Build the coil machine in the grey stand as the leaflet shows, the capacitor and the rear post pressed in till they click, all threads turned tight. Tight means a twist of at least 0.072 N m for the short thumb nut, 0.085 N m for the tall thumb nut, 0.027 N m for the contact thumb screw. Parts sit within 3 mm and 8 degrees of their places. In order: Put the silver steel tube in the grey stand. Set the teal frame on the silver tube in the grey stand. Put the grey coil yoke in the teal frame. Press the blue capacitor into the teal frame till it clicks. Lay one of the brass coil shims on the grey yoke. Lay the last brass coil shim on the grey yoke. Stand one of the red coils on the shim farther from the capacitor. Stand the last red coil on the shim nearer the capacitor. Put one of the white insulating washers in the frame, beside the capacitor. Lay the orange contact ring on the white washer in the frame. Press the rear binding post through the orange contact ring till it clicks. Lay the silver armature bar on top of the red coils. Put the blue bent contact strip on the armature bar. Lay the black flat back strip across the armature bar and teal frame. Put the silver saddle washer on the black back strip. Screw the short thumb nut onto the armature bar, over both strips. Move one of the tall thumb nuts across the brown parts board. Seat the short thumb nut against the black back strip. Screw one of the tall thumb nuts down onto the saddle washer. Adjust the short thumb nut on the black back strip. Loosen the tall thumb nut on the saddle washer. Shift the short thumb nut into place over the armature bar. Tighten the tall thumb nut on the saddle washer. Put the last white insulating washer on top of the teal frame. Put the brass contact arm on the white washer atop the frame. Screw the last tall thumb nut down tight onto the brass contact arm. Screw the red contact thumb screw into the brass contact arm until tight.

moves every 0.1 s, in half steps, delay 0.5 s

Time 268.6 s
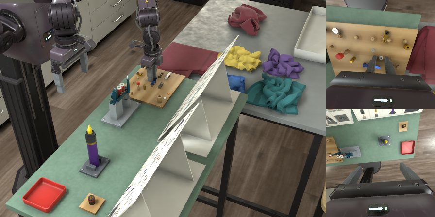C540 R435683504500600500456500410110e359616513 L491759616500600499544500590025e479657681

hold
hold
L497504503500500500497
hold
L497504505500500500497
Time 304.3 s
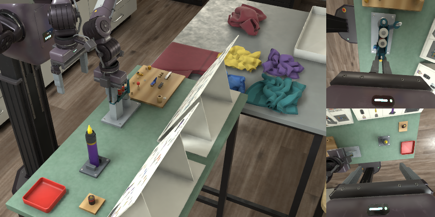C540 R435683504500600500456500410110e360616513 L456735548499600500590501456009e461640619

hold
hold
hold
hold
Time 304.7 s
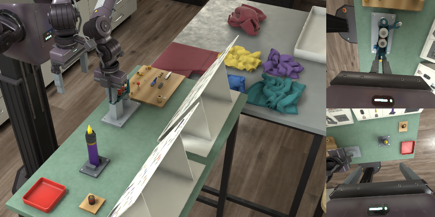C540 R435683504500600500456500410110e360616513 L456735548498600500590501456009e461640619

hold
L499498503500500500510
L499498503500500500507
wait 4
L499498504
L499486504499500498500
L499470504
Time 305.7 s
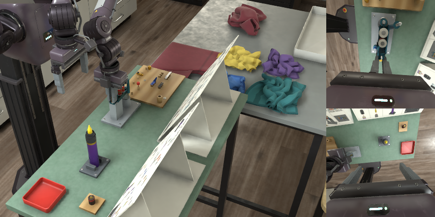C540 R435683504500600500456500410110e360616513 L456735548498600500590502456010e461640619

L499442504
L502420506500498500505
L513420521
L526436542
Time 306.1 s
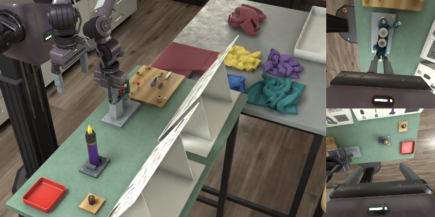C540 R435683504500600500456500410110e359616513 L456735548498600500590501456016e461640619

L543460562
L556480579
L561500586
L561512586
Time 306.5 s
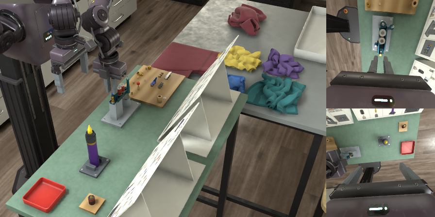C540 R435683504500600500456500410110e359615513 L456726548499600500590500456016e459634622

L558518584
L558524584
L556530583
L556534583e514512557
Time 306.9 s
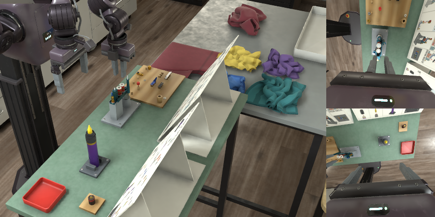C540 R435683504500600500456500410110e360615513 L465714560499600500590500457021e462628635

L557538583
L556540579
L554544577
L553548576e517540547
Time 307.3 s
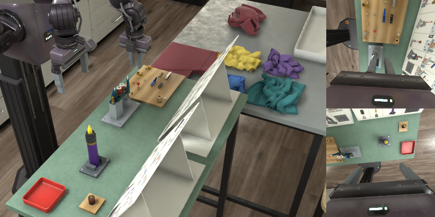C540 R435683504500600500456500410110e359616513 L479718579499600499590500457021e468630652

L550552572e518546545
L547556569e519552540
L540556559e516548531
L531554545e515546520
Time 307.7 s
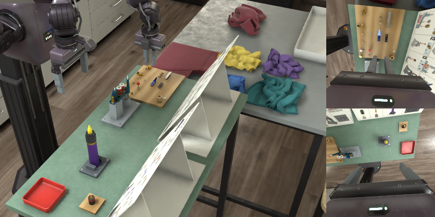C540 R435683504500600500456500410110e359616513 L492726596499600500590501457021e471633665

L517548528e514542510
L509540516e511532503
L502522508
hold
